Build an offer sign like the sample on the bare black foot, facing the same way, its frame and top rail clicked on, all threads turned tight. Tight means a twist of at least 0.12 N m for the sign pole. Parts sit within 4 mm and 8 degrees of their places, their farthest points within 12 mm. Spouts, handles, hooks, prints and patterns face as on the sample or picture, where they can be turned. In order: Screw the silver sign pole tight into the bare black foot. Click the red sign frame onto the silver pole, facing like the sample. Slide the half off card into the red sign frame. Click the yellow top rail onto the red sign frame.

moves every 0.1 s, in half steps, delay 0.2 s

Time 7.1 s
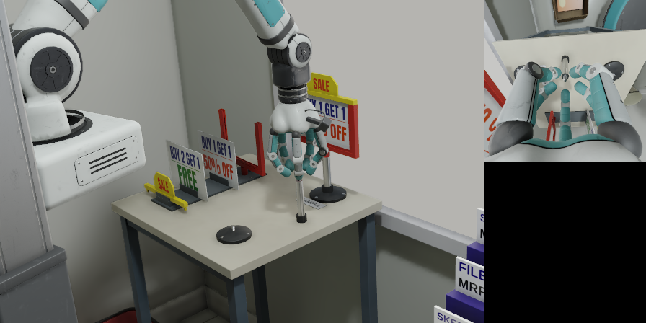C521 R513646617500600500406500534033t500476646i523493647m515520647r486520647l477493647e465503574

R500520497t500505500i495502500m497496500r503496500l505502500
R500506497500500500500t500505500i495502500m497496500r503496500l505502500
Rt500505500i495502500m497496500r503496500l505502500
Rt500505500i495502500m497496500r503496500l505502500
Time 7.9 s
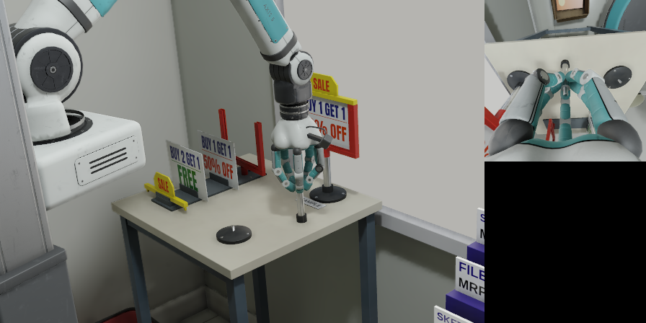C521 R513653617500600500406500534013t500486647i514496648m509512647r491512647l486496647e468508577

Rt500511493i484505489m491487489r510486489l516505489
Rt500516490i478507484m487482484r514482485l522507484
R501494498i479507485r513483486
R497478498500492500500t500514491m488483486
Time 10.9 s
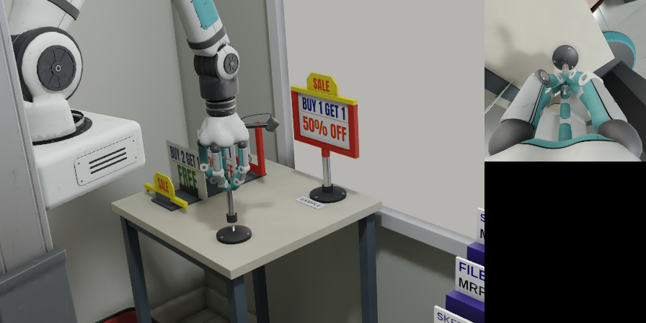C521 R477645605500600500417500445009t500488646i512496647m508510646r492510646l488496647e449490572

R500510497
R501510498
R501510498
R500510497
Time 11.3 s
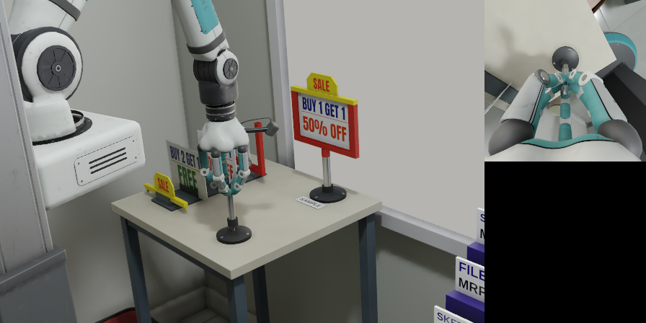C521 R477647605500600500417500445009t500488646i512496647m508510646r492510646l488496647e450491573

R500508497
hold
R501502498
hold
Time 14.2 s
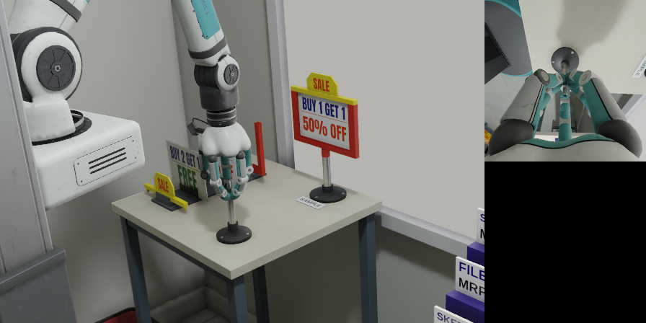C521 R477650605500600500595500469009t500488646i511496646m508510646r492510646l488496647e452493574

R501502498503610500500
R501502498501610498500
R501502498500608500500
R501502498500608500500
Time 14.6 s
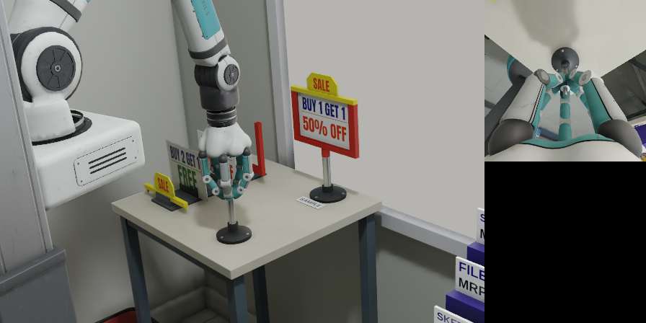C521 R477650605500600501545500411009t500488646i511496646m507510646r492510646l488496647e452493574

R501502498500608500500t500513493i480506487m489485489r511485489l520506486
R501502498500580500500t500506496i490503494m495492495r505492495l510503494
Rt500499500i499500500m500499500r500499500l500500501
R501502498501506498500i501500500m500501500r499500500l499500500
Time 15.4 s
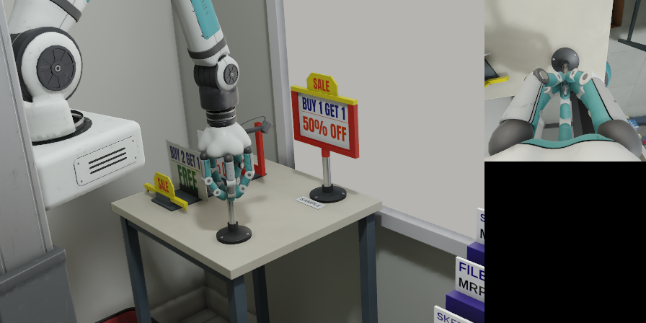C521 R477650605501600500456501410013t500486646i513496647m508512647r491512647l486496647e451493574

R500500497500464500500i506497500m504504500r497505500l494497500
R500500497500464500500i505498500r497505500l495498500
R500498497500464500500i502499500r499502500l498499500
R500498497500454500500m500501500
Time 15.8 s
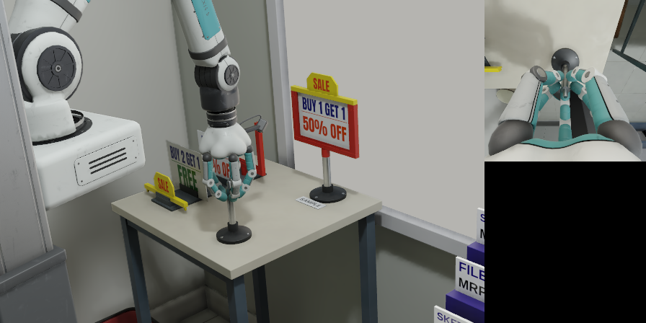C521 R477650605500600500476500403020t500482646i517494646m510515646r489514646l483494646e452494575

R500498497500428500500m499500500
R500498497500404500500
R501498498500394500500m500499500
R501498498500392500500
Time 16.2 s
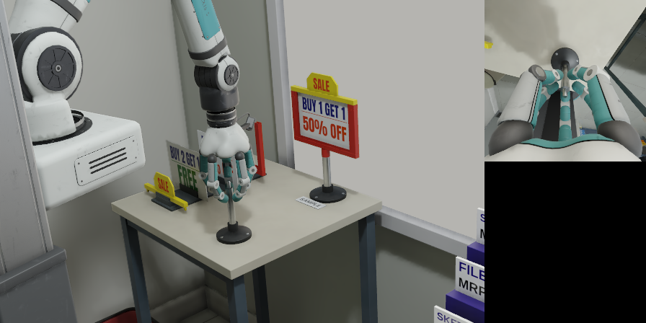C521 R477650605500600500514500401024t500481646i519493646m512517646r488517646l481493646e452493575

R500500497500394500500
R500500497500394500500
R498498499500392500500
R500498500500392500500
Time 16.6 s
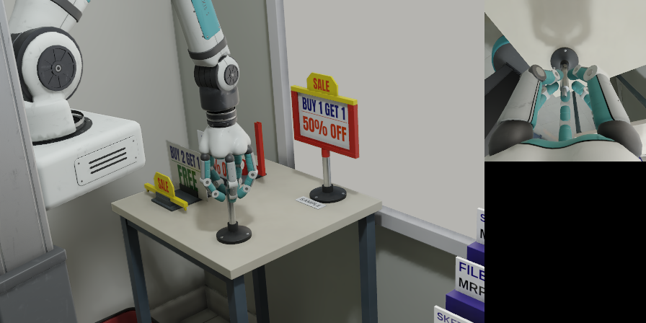C521 R477650605501600500580499440023t500481646i519493646m512516646r488517646l481493646e452493575

R501498498500394500500
R501498498500394500500
R500498497500392500500
R500500497500392500500
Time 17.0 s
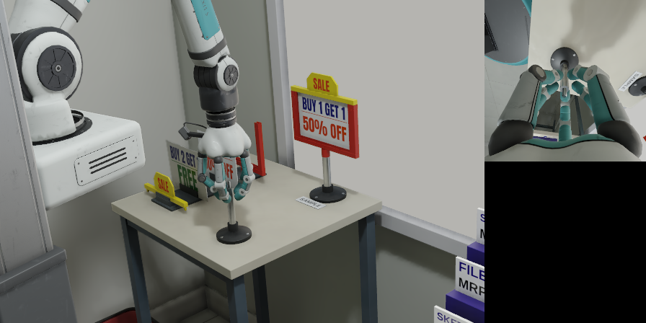C521 R477650605501600500599499515023t500481646i519493646m512516646r488517646l481493646e452493575

R500500497500394500500
R501498498500394500500
R501498498500392500500
R500498497498392499500
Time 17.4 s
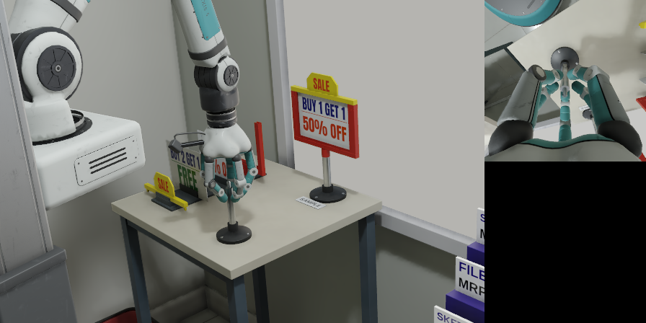C521 R477650605500600501559499581023t500481646i519493646m512516646r488517646l481493646e452493575

R500498497498392499500
R498498499500394500500
R500498500500394500500
R500500497500394500500
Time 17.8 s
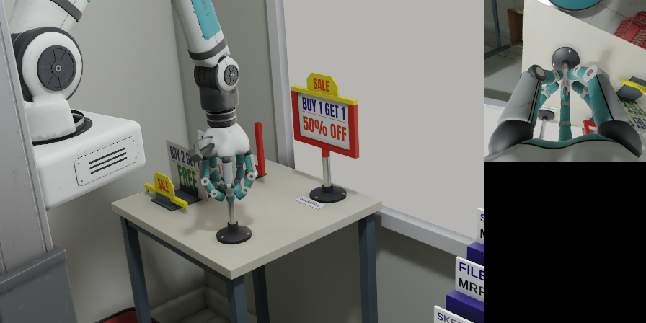C521 R477650605500600500484500599023t500481646i519493646m512516646r488517646l481493646e452493575

R500500497500392500500
R500498497500392500500
R501498498500394500500
R500498497501394498500
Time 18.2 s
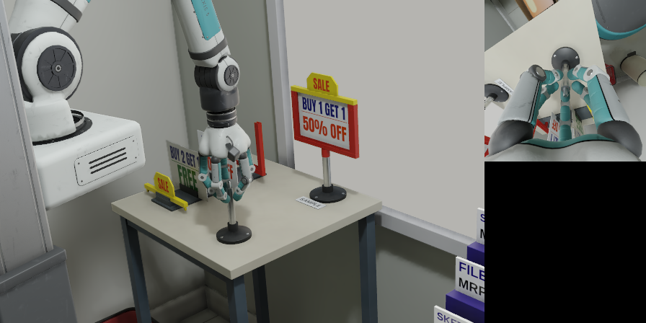C521 R477650605500600500419500558023t500481646i519493646m512516646r488517646l481493646e452493575

R500498497501392498500t500501500i499501500m499499500r501499500l501501500
R500498497500392500500t500504500i496502500m497496500r502497500l504502500
R501498498500400500500
R501500498500438500500t500504500i496501500m497496500r502497500l505501500
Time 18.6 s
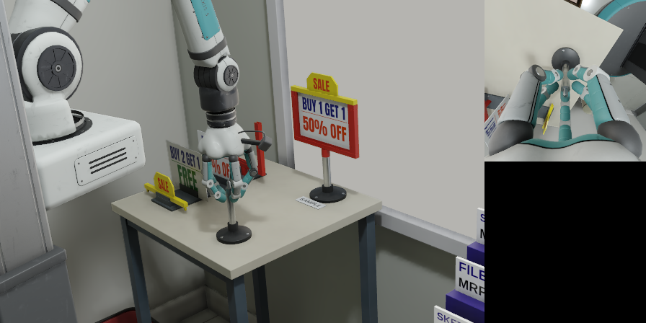C521 R477650605501600501401501483023t500481646i519494646m512516646r488516646l481494646e452493574

R500498497500476500500t500504500i496501500m497496500r503497500l505501500
Rt500504500i496501500m499500500r503497500l505501500
Rt500504500i496502500r503496500l505502500
R500500500500508500500t500499500i499500500m500500499r501498500l500500499
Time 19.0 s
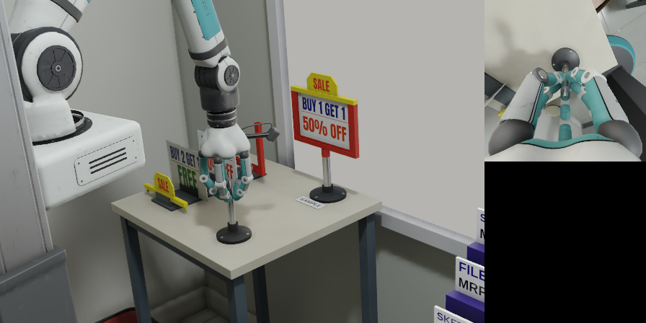C521 R477650605500600500420500439014t500486646i514495646m509512647r490513646l486495647e452493574

R500500500500546500500t500505497i492503496m494491495r504493496l508503495
R500500497500584500500t500510494i485505490m489484490r509487490l516505490
R500500497500604500500t500515491i479507485m485480485r511482486l521506486
R501498498500608500500m486482486r511483487
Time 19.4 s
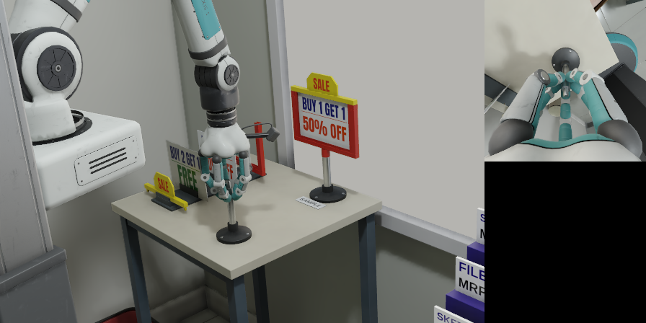C521 R477650605500600500413500451013t500487647i513495647m509512647r492512647l487496647e452493575

R501498498501608498500i481508486m486483486
R500498500503608500500r510484488l520505487
R500498500502608501500i481508487
R500498500500608500500
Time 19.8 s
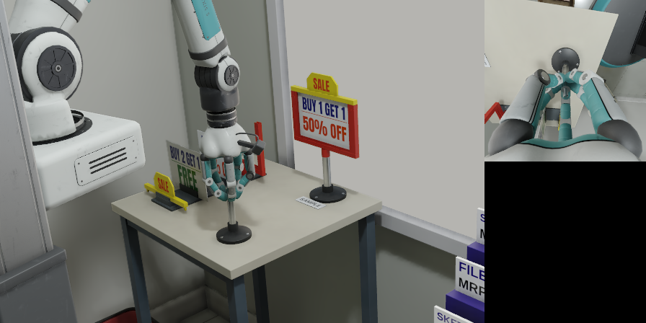C521 R477650605501600500403501526009t500488646i512495646m508510646r493511646l488497646e452493575

R500498500500608500500
R500498500502608501500
R500498500502608501500
R500498500500608500500
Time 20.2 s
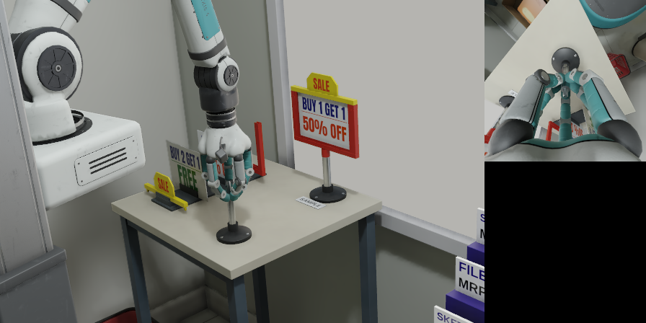C521 R477650605500600500451500587009t500488646i512495646m508510646r493511646l488496646e452493575

R500498500500608500500
R500498500501610498500
R502498501503610500500
R502498501502608501500i481509487m486484487l520504487
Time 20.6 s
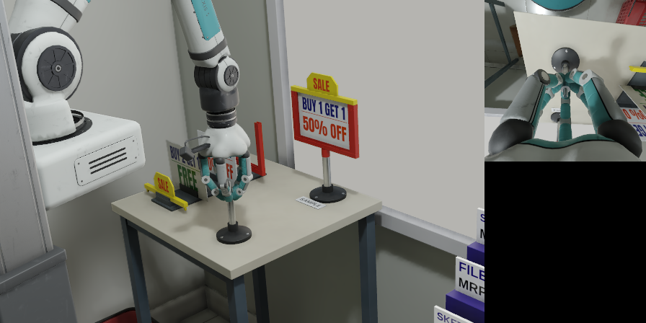C521 R477650605500600500528500596009t500488646i512495646m508510646r493511646l488496646e452494575

R502498501502608501500
R502498501500608500500
R503498500500608500500
R503498500501608498500
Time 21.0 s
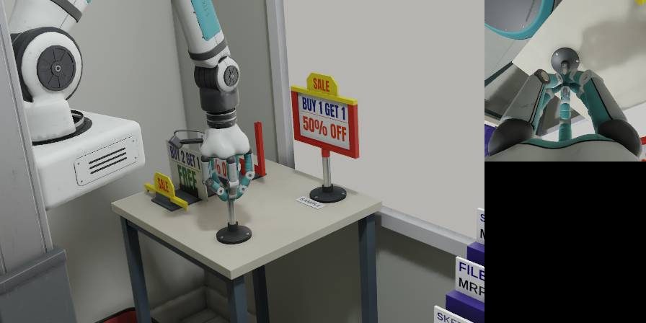C521 R477650605500600500588500547009t500488646i512495646m508510646r493511646l488496646e452494575

R501498498501608498500
R501498498503608500500
R503498500502604501500
R503498500500582500500
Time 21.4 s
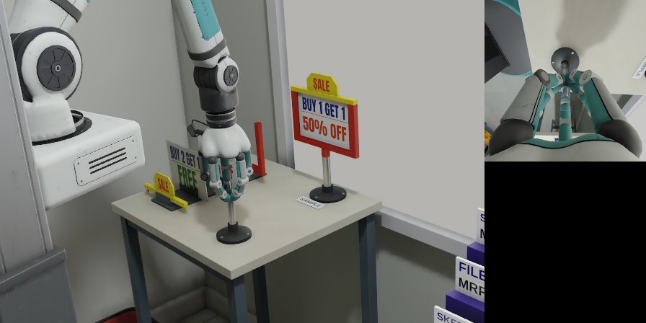C521 R477650605500600500595499470009t500488646i512496646m508510646r493511646l488496646e452494575

R501498498500554500500
R501498498501538498500
R501498498501536498500
R501498498500534500500
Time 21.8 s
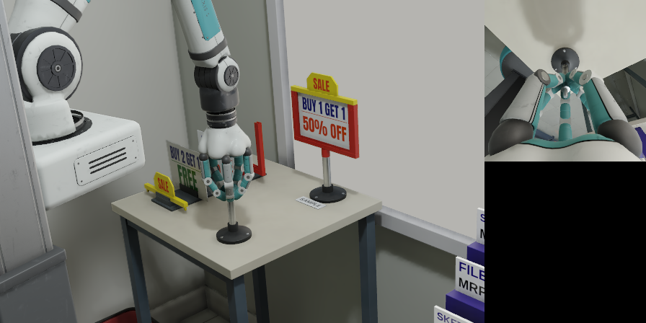C521 R477650605500600500561500421009t500488646i512496646m508510646r493511646l488496646e452494575

R501498498500534500500
R501498498500550500500
R501498498503580500500
R501498498503600500500
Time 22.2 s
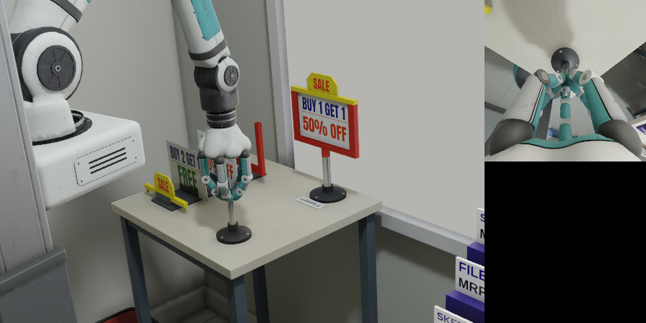C521 R477650605500600500539500408009t500488646i512496646m508510646r493511646l488496646e452494575

R501498498500608500500i481509486r510483487l521503487
R501498498500590500500t500509495i488506492m492490493r506490493l513502493
R501498498500548500500t500501499i498501499m499498499r501498499l502500499
R501498498500512500500t500499500i501500500m501500500r500501500l499500500
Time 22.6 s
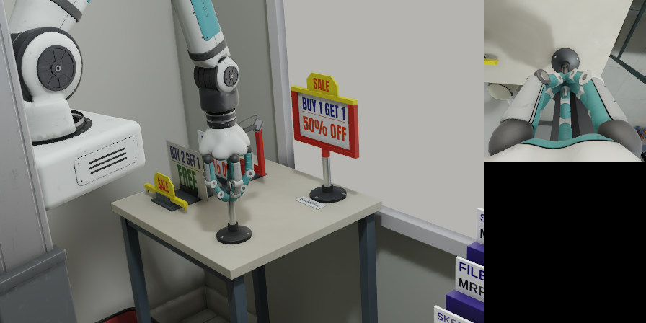C521 R477650605500600500473500404009t500488646i512496646m508510646r493511646l488496646e452494575

R501498498500496500500
R501498498500488500500t500499500i501500500m500500499r500500499
R500498497500478500500m500500499r500500499l500499499
R500498497500470500500t500496499i504498499m502503499r498503499l497498499
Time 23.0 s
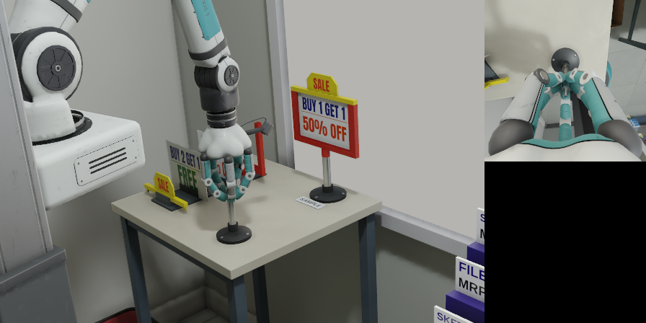C521 R477650605500600500455500411013t500486646i513495647m509512647r491513647l486496647e452494575

R500498497500466500500t500495500i504498500m504504500r497504500l494498500
R500498497500464500500i504499500
R500500497500464500500m502502501r498502501l497500501
R500500497500460500500l499500500
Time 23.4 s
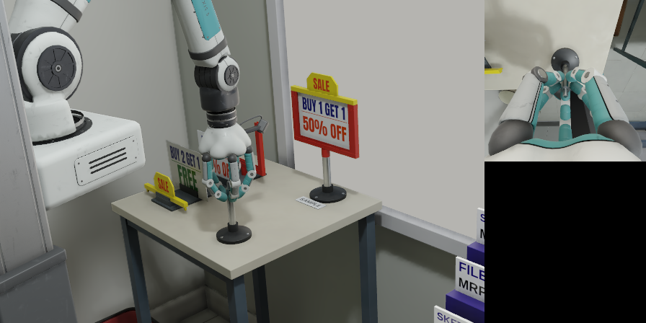C521 R477650605500600500473500404018t500483646i516494646m510514646r490514646l484494646e452494575

R500498500500436500500i501500500
R498498499500408500500t500499500r500499500
R500498497500396500500
R500498497500394500500
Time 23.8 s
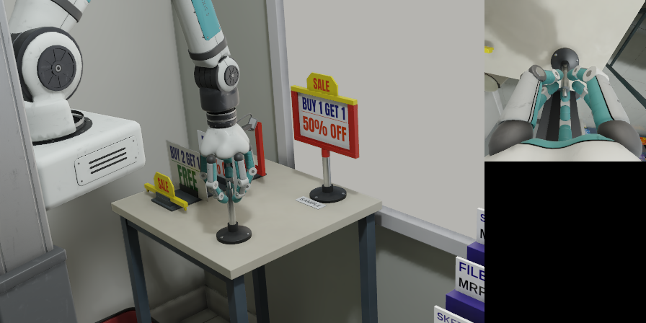C521 R477650605500600500508500400024t500481646i518494646m512516647r488517647l481494646e452494575

R501498498500392500500
R501500498500392500500
R500500497500394500500
R500498497500394500500
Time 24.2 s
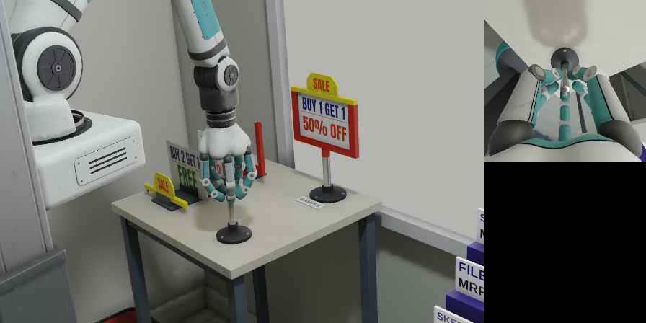C521 R477650605501600500576500435024t500480646i518494646m512516647r488516646l481494646e452493575

R500498497500392500500
R501498498500392500500
R501498498500394500500
R500498497500394500500
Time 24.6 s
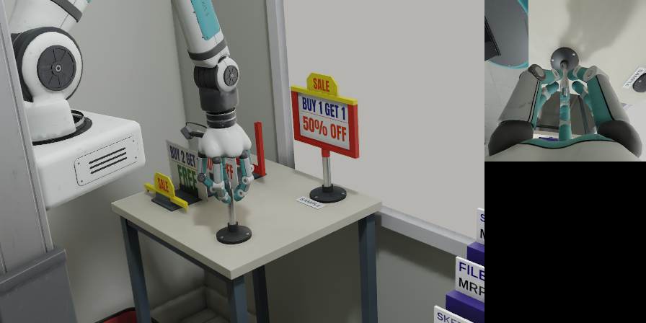C521 R477650605501600500600499508024t500480646i518494646m512516647r488516646l481494646e452493575

R500498497500392500500
R500498497500392500500
R501498498498394499500
R500500500498394499500
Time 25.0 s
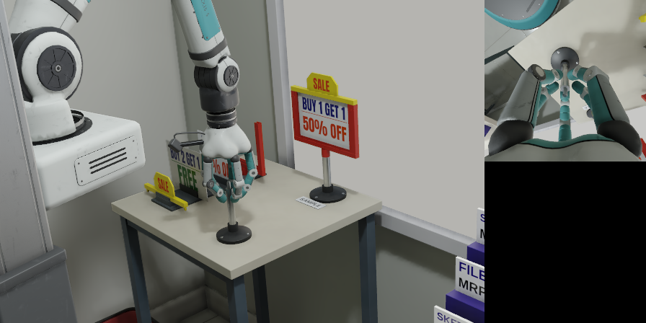C521 R477650605500600501564499577024t500480646i518494646m512516647r488516646l481494646e452493575

R498500499500392500500
R500498497500392500500
R500498497500394500500
R501498498500394500500
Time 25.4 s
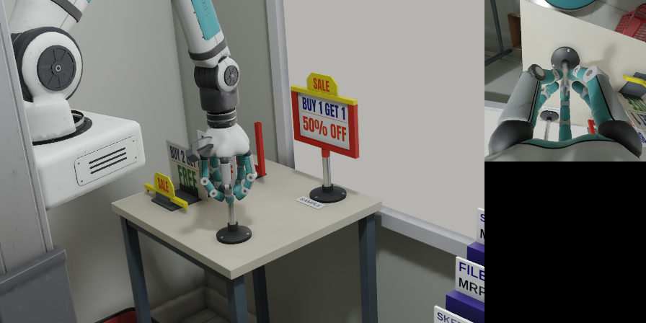C521 R477650605500600500491500600024t500480646i518494646m512516647r488516646l481494646e452494575

R501498498500392500500
R500498497500392500500
R500498497500394500500
R500498497501394498500
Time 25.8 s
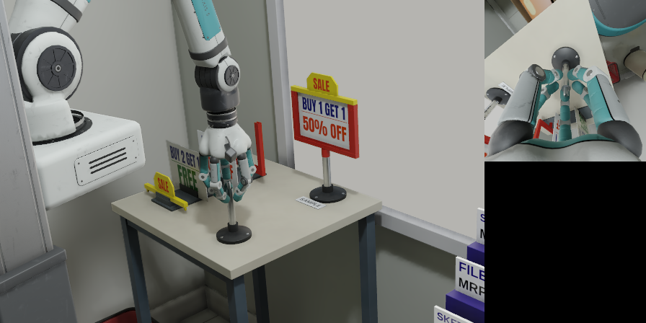C521 R477650605500600500423500564024t500480646i518494646m512516647r488516646l481494646e452494575

R500498497501392498500i499500500m499498499r501500500
R500500497500392500500t500504500i496501500m496496499r503497500l504501500
R500500500500394500500
R500498500500424500500t500504500i495502500m497496500r503496500l504501500
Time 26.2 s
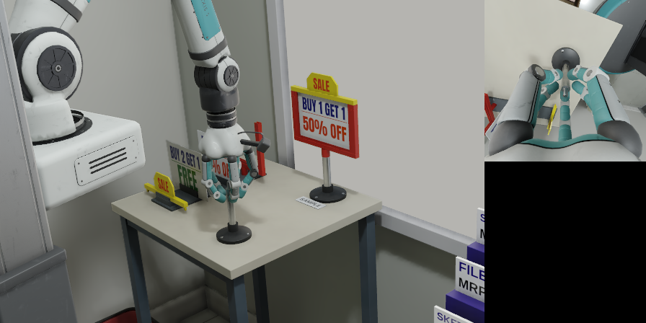C521 R477650605500600501401500490024t500480646i518494646m512516647r488516646l481494646e452493574

R500498497500466500500t500504500i495502500m497496500r503496500l505502500
Rt500504500i495502500m501500500r503496500l505502500
Rt500504500i499500500r503496500l505502500
R501498498501502498500t500501500i497501499m498497499r502498499l502501499
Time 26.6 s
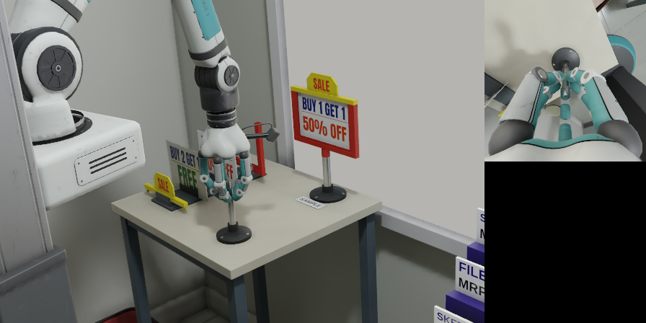C521 R477650605500600500420500440015t500485646i514495647m509513647r491512647l485495647e452494575

R501500498500532500500t500506496i489504493m493490494r507491493l510503494
R500500497500576500500t500511493i481506488m488483489r511484487l517505488
R501500498500602500500t500512492i480507487r511483487l518505488
R501498498500606500500t500512492i480508486m487484487r511482486l519505487
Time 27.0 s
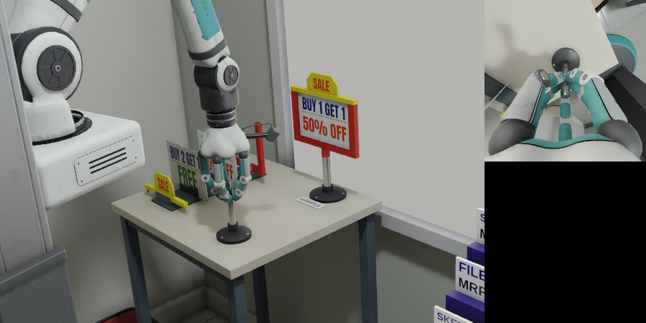C521 R477650605500600500415500447012t500487647i513495647m509512647r492511647l487496647e452494575

R501498498500608500500t500513492i479509485m487484487r512482486l519505487
R501498498503608500500
R500498500503608500500r511482486
R500498500500608500500
